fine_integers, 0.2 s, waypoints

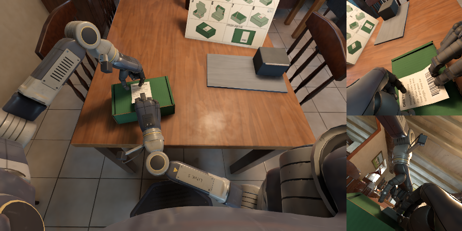R 446 49 854, 86 6 -50, 50 4 86, 0, tips 15 40 124, 23 52 125, 5 51 125, -10 43 56, -22 42 51. L 528 76 853, -10 12 -99, -30 94 14, 21, tips 15 -22 125, 15 -72 125, 6 -44 74, -10 -40 66, -21 -39 60. Base. Head -9 60. Camera 99 -10 1338, 49 -8 -87, -16 -99 0
44594,4925,85420,15345,16555,9473,0,1465,4039,12377,2349,5165,12513,536,5115,12457,-1000,4324,5602,-2180,4180,5120,52781,7636,85303,4716,-30204,-2007,2141,1483,-2159,12475,1488,-7221,12544,643,-4378,7439,-988,-4029,6630,-2136,-3912,5955,0,0,0,-1601,10519

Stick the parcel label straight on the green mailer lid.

44579,4925,85425,15344,16558,9465,0,1390,5205,11960,2181,4668,12281,535,4556,12168,-1018,4315,5570,-2110,4092,5201,52796,7548,84407,4724,-30223,-1961,2134,1479,-2171,12475,1459,-7198,12541,637,-4383,7454,-992,-4030,6632,-2068,-3912,5916,2,7,0,-1599,10514
